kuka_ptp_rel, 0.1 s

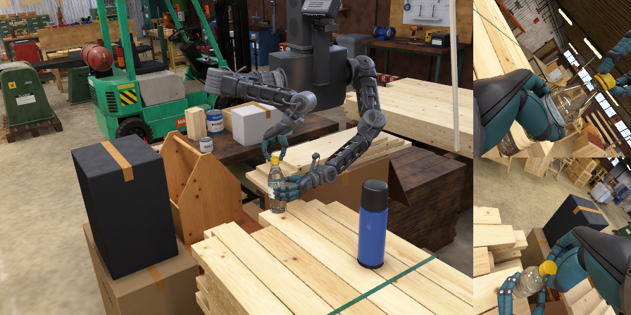R joints 121 55 -121 101 98 -116 163, 465 -384 1483, 0 4 -100, -58 -81 -3, 23, tips 16 31 123, 23 70 125, 7 68 125, -10 43 56. L joints 55 -15 -91 51 -133 -16 -79, 464 -387 1369, -34 -94 2, -94 34 0, 53, tips 15 -13 124, 21 -80 125, 4 -81 125, -12 -82 122. Torso joints 758. Base. Camera 1708 -914 2090, -87 27 -40, 33 94 -8

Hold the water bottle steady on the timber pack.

R: GRIP(8.1)
R: SET_thumb({thumb_x 0.5, thumb_y -4.0, thumb_z 2.0})
R: SET_index({index_x 1.1, index_y 2.9, index_z 0.8})
R: SET_middle({middle_x -0.2, middle_y 2.5, middle_z 0.2})
L: GRIP(37.8)
